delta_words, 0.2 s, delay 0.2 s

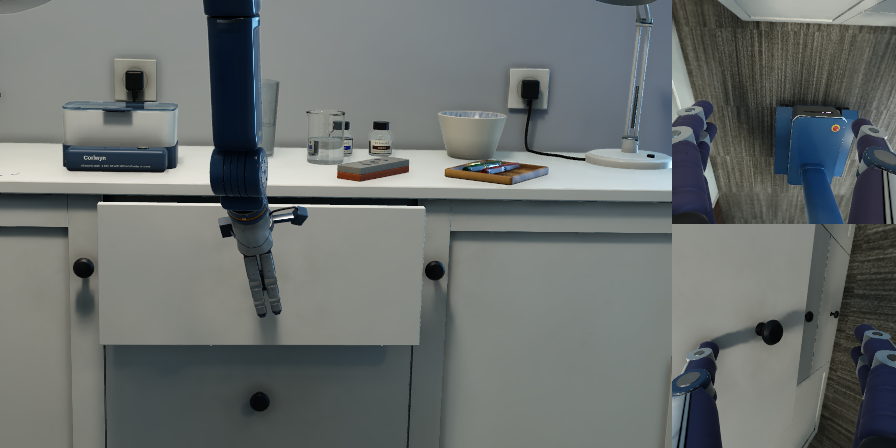R -103 413 1637, 10 74 66, 19 64 -75, 126, tips 0 -73 147, 12 74 147, -12 74 147. L -650 286 1525, 0 100 0, 100 0 7, 126, tips 0 75 145, 12 -74 147, -12 -74 147. Camera 1106, 1 20 98, 100 -3 0

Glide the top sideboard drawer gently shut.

R left 4 away 60 tipaway 0t500490495i500500500m500500500 L down 1 away 1
